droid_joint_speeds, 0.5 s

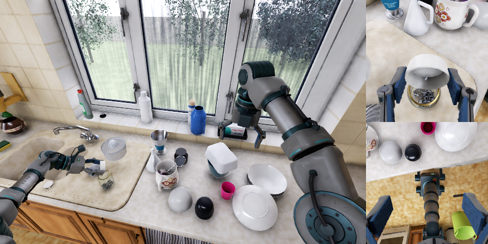R joints 135 -11 -126 29 148 -109 36, 522 25 465, 0 0 -100, 0 -100 0, 96. L joints 86 91 -95 65 -32 70 -86, 443 627 157, 58 -56 -59, -70 -71 -1, 58. Torso joints 425. Base. Camera 75 41 832, 76 30 -58, 37 -93 0

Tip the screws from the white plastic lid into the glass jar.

[0.00, 0.00, 0.00, 0.00, 0.00, 0.00, 0.00, 0.00, 0.02, 0.01, 0.03, 0.05, -0.05, -0.01, 0.07, 0.50, 0.000, 0.000, 0.000, 0.000]
